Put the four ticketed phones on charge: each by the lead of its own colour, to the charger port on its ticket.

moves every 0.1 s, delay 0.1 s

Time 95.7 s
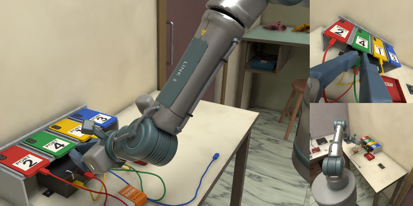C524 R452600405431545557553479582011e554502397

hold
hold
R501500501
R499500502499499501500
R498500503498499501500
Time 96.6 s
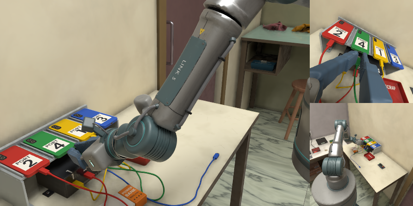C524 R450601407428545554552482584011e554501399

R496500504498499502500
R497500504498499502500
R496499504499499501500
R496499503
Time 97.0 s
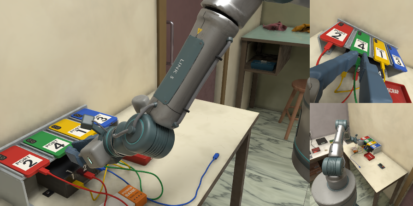C524 R449601408427544552551485585011e553501401

R496500503
R496500503
R496500504
R497499503
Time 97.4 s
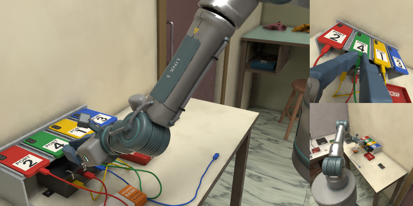C524 R446601410427544551551486585011e552502402

hold
hold
R500500501
hold
hold
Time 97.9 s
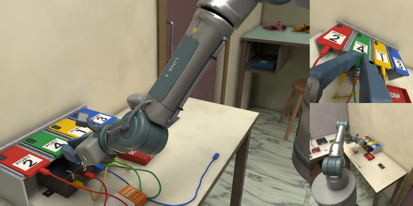C524 R445600410427545551551486585011e552502403

R500500501
R499500502
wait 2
R500500501500500501509
R501500501
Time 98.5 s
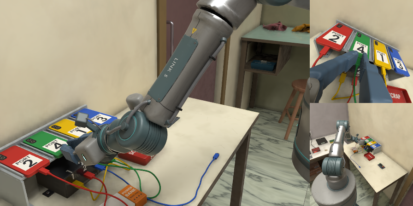C524 R445601410427545551551486585011e552503403

R501500501500500500500
R502498501
R505490499
R511482499
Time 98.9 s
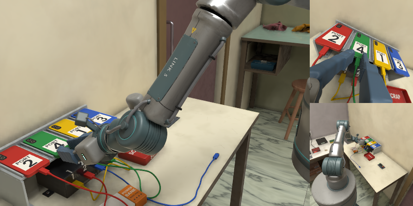C524 R445600411427545551551486585020e552502403

R526479504500503500500
R543483512500508500500
R557490518500516500500
R563497521500524499500
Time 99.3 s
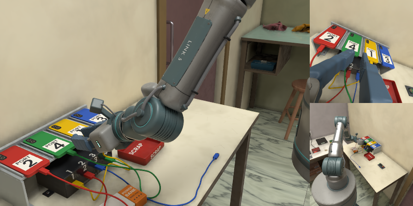C524 R457593413430545556556486582020e556492403

R564502522500530499500
R563506522501532499500
R562509521501533499500
R562513520500533498500
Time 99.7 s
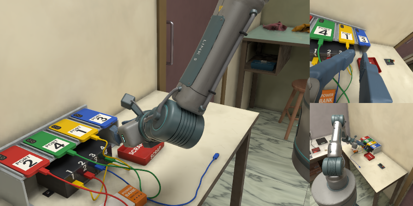C524 R478593421452545575580486559020e559489399

R562515519499533498500
R562516519499533498500
R561516518500533499500
R561517517500533499500
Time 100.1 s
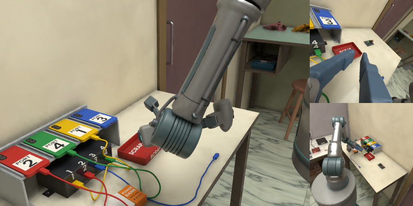C524 R505599430494546588598484515020e558493398

R561519516500532499500
R561520516499532499500
R563523515499528499500
R561525514499523499500
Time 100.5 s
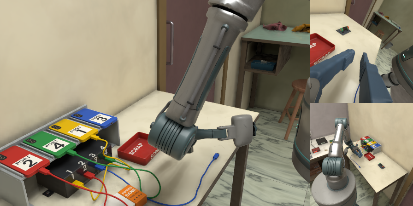C524 R528606436532546583595484473020e554496402

R549527511499515499500
R532526508
R517518504
R507507501500501500500
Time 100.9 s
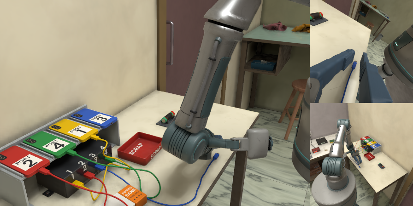C524 R545617440546547576589482457020e551500406

hold
hold
hold
R503509501499504500500
R504517502499507500500
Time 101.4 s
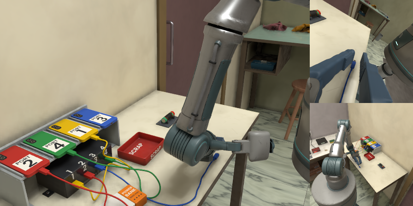C524 R546617441546546576588483457020e551501405

R503521503500507500500
R502518502500504500500
R502514501
R502510501
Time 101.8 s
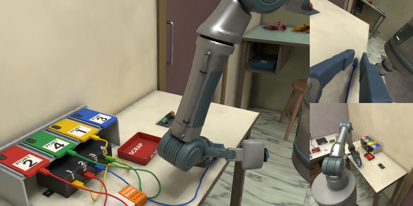C524 R546624441552547571585482450020e548508408

R501506500
hold
hold
R501504500499500500496
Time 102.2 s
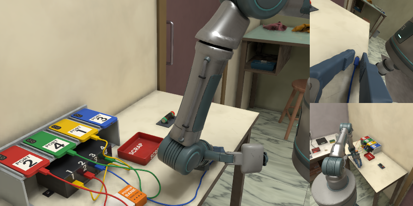C524 R546626442552546571584483449019e548509408

R501505500499500500489
hold
hold
hold
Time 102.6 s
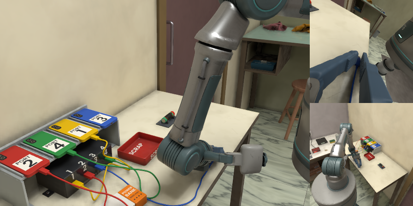C524 R546626442552546571584483449011e548510408

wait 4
R497489499
R490476499499498500500
R475467500499489500500
R465471501500479500500
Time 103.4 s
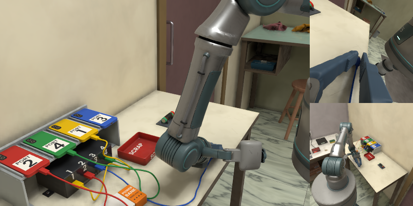C524 R544622441552547572585482450011e548506408

R462476501500473500500
R465481501501471499500
R466484501501470499500
R466486500501470500500
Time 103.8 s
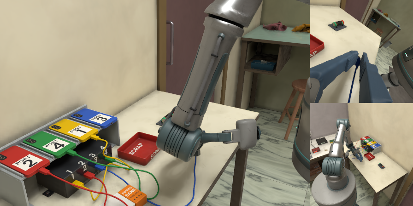C524 R530612442527547584596481480011e553498404

R465487500500470500500
R465488499500470500500
R465488499501470500500
R465488498501470500500
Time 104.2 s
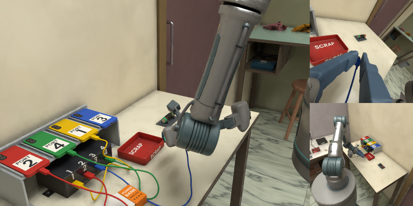C524 R515606442491547588596480520011e557490401

R465489497501470500500
R465490497501470500500
R465490497501471500500
R463490498501472500500
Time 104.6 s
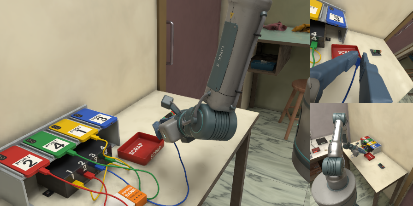C524 R501601440456546577580480557011e560484404

R456491498500475500500
R451494501500480500500
R455502506500489501500
R467510510
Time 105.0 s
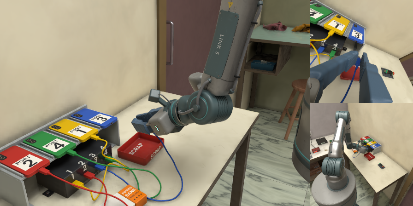C524 R484598440433546559556479580011e558480412

R483511508
R494505504
hold
hold
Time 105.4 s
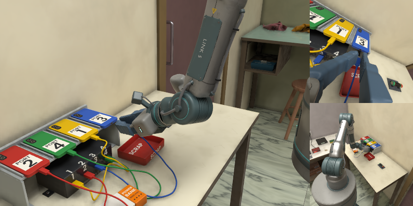C524 R474601442431545556553479582011e554485416

R501500501
R499499503499499501500
R497499504498499502500
R496499504498499502500
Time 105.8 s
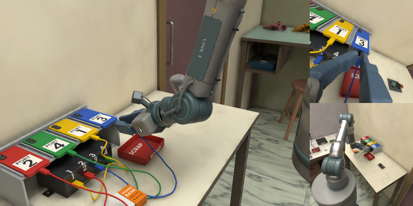C524 R473601443430545555552480583011e554485416

R496499503498499502500
R496499503498498502500
R497499504498499502500
R497500504498499502500
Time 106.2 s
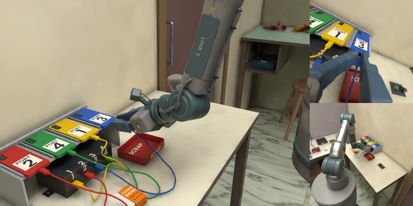C524 R471600444428545553551484584011e554485419

R496500504
R496500504
R496500503
R496500503
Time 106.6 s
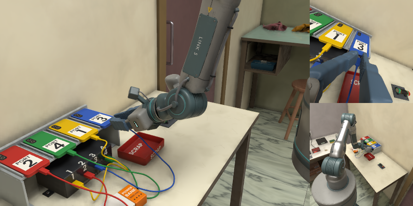C524 R470600446427544552551486585011e553485420

R496500503
R496500503
hold
hold
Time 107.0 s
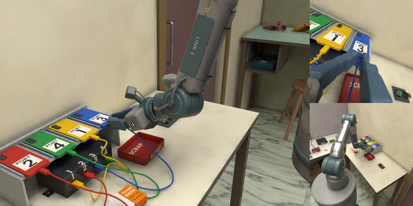C524 R467601447427544552551485585011e552486421

hold
R500500501
R499500502
hold
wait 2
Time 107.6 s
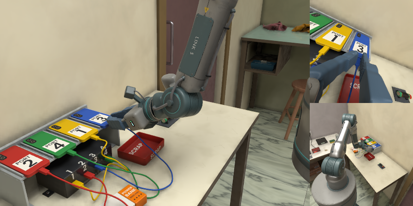C524 R467601447427545552551485585011e552486422

R501500501500500500509
hold
R502500501
R503498500
